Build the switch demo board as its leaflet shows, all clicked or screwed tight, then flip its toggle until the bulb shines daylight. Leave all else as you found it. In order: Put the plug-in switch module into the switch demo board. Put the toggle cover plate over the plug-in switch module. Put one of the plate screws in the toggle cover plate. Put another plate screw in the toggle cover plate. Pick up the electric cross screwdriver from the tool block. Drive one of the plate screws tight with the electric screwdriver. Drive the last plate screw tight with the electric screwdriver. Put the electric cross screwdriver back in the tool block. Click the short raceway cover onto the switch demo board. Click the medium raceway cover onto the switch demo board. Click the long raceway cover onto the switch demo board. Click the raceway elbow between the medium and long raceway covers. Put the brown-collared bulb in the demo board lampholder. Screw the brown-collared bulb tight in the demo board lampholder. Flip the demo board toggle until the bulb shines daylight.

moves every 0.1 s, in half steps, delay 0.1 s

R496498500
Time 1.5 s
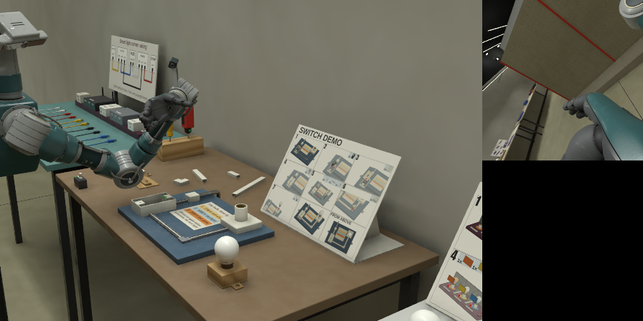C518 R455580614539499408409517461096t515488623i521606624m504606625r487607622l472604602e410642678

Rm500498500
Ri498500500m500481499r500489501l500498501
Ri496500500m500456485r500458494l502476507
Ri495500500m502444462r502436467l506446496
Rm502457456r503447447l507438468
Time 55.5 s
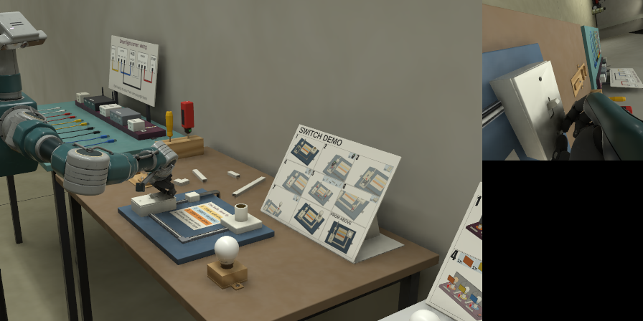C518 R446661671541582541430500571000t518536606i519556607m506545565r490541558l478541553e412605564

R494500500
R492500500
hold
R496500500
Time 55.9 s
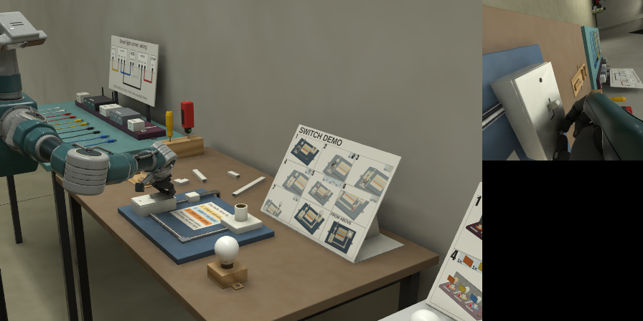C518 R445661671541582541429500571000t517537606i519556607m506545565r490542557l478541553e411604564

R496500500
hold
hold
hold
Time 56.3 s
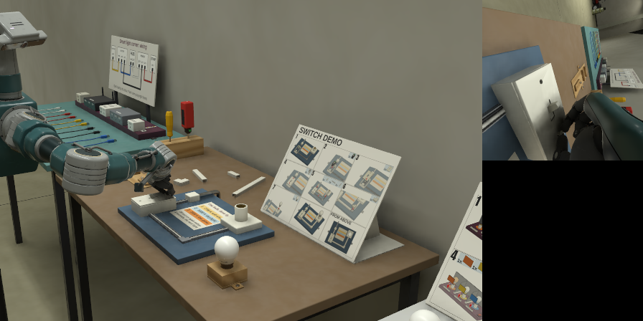C518 R445661671541582541429500571000t517537606i519556607m506545565r490542557l478541552e411604564

R496500500
R496500498
hold
hold
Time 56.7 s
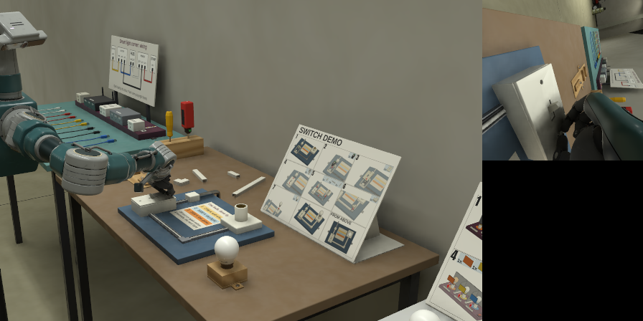C518 R445661671541581541429500571000t517536606i519556607m506545565r490542557l478541552e411604563

Rt501503498
Rt500501500i500499500
Rt500499500i500501500
Rt500499500
Rt500498500i499502500
Rt500497500i499503500
Rt500496500i499505500
Rt500498500
Ri499504501
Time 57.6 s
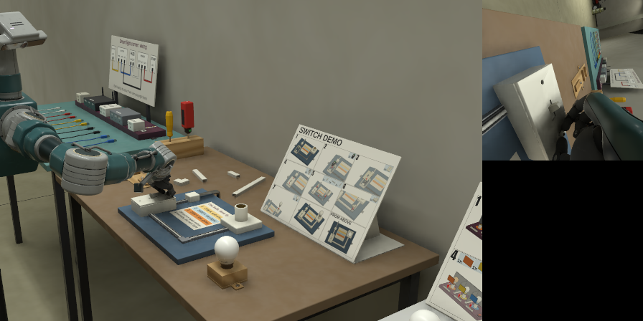C518 R445661671541582541429500571004t516533606i518559607m506545565r490542557l478541552e411604563

hold
hold
hold
R498492502
R496484502
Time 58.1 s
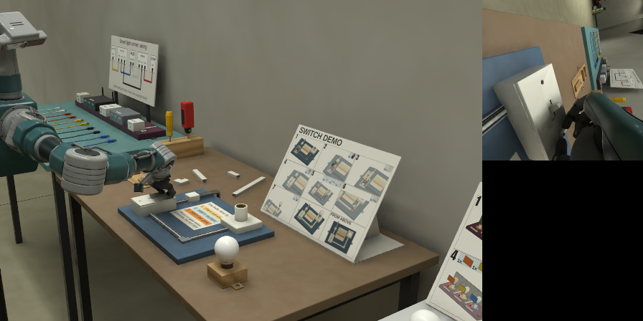C518 R445661670541582541429500571006t516532606i518562607m506545565r490542557l478541552e411604563

R493472510t501499500m500499503r500500502l500500502
R489466521m500499505r500499504l501498503
R477474545498500502500m500499507l501498503e527498522
R466486566496498504500m500500506l501499503e542510540
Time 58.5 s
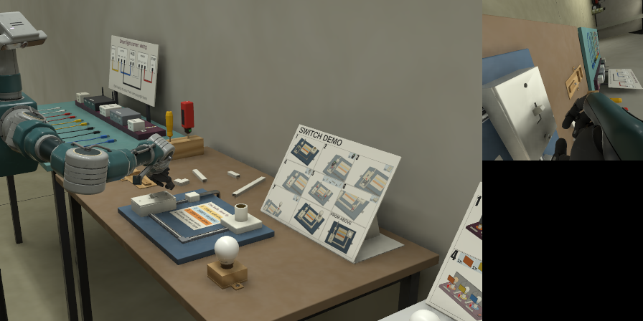C518 R443655674541582541430500571007t517532606i518563608m506544568r490541560l479540555e411604564

R459500586496498504500m500500504r500500502l500499503e555518559
R450512597494498506500r500500502l500500502
R450514603494498506500m500500502r500500502l500500502
R448516601496498506500r500500502
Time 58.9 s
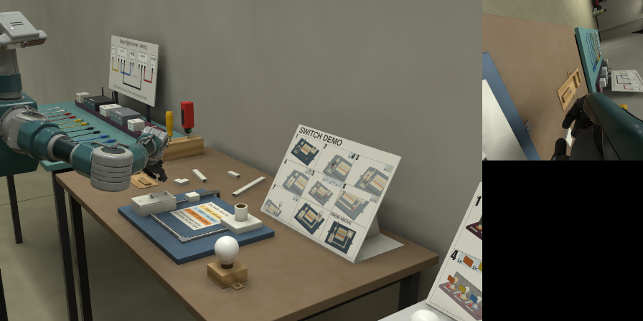C518 R433656696536585537428500569007t517531606i518563608m507543573r490541563l478539558e427609582

R448516601496498504500r500500502l500500502
R448514601496498504500r500500502e544518607
R448514601496498506500e538510612
R450514601496498506500r500499501e527514614
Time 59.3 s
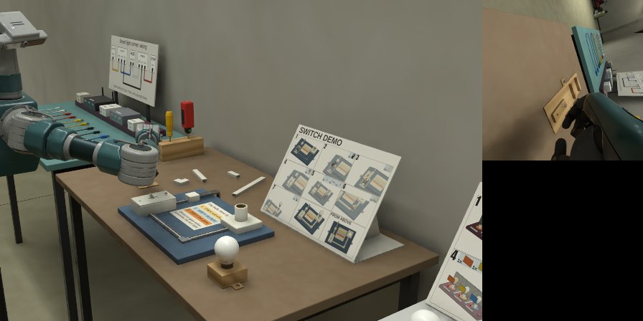C518 R423660715533588535427500568007t517531606i518563608m507543574r490541565l478539560e435612600

R452514595496498504500
R457512586496498504500
R466510562
R478506541498500502500
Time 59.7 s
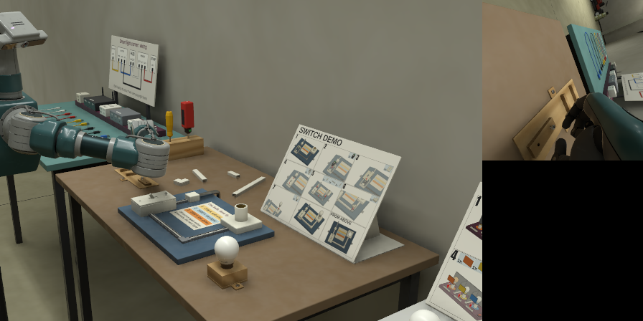C518 R413663735529590532426500567007t517531606i518563608m507543574r490540566l478539560e439615624

R487502517
R494500506
hold
hold
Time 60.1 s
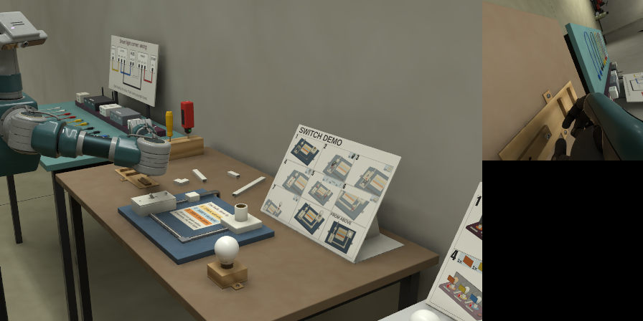C518 R411664738528591531426500567007t517531606i518563608m507543574r490540566l478539560e439616630

R498508502
R500516504
R502524504
R502528504
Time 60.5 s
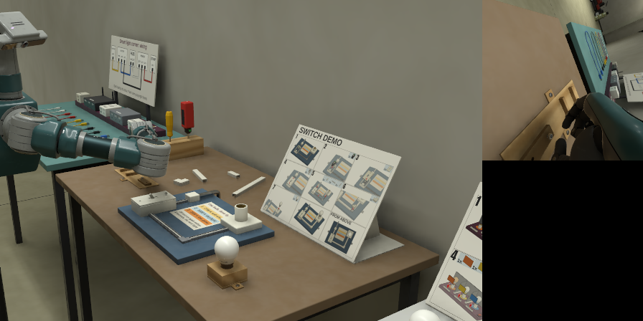C518 R412666739528591531426500567007t517531606i518563608m507543574r490540566l478539560e439617630

R502526504
R500522504t500503500i500497500
R500514504t500505500i500495500
R500508502
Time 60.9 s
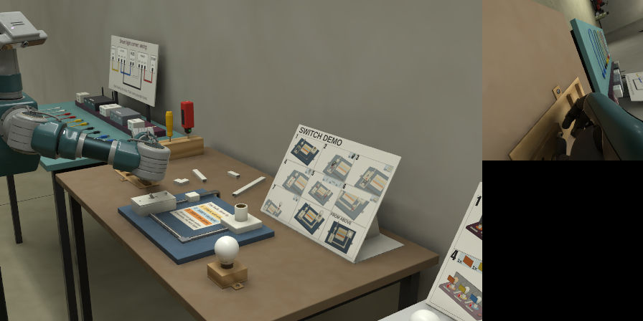C518 R412671739528591531426500567005t517532606i518562608m507543574r490540566l478539560e438620631

R498504502i500495500
Ri500495500
Rt500501500i500495500
Rt500498499i500499499
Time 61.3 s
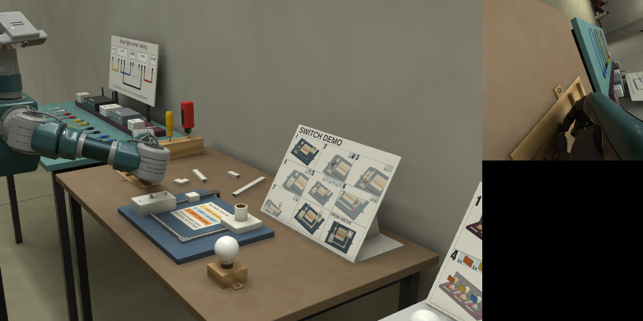C518 R413672740528591531426500567000t517536607i518557608m507543574r490540566l478539560e438621631

Rt501501498i501498498m500500498r500501498l501500498
Rt501502498m500500497r500500497
Rl501500497
Rt500501500m500500497r500500497l501500497
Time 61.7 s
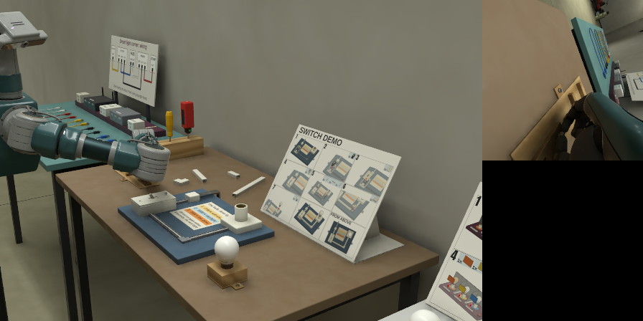C518 R413672740528591531426500567000t518536605i519556607m507543572r490540564l479539558e438621631

Rt500501500i500498500m500500497
Rr500501498l500501498
Rm500500498
R498500500
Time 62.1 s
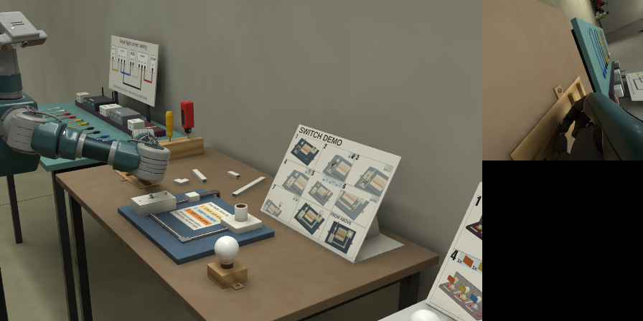C518 R413672740528591531426500567000t518535606i519555608m507543569r490540561l479540555e438621631

hold
hold
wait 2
R498502500
hold
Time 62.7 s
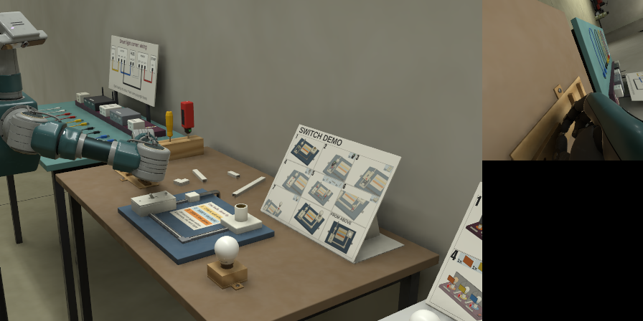C518 R413672740528591531426500567000t518535606i519555608m507543568r490541561l479540555e438621631

hold
R498498500
R500494500t500502499i500498499r500501499
R498486500
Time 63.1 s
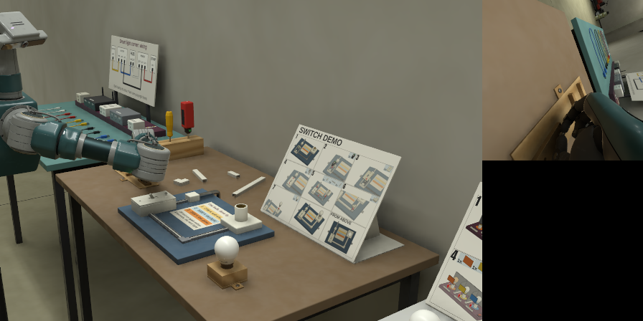C518 R413672740528591531426500567000t518535606i519555608m507543568r490541561l479540555e438621631

R498476498t500502500
R501470484e507476480
R504466464e506474462
R506468434
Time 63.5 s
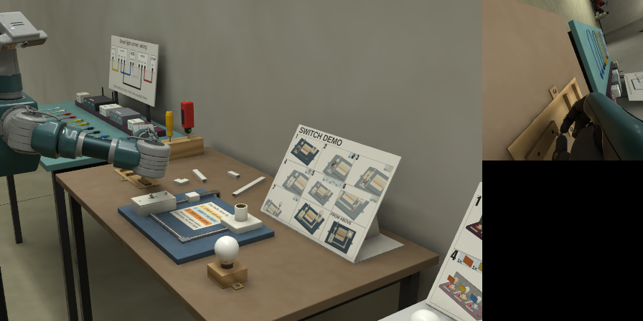C518 R413667737528591531426500567000t518536606i519555608m507543568r490542560l479540555e439618629

R511472409
R514476395
R515476389t500503499i500497499
R515478387
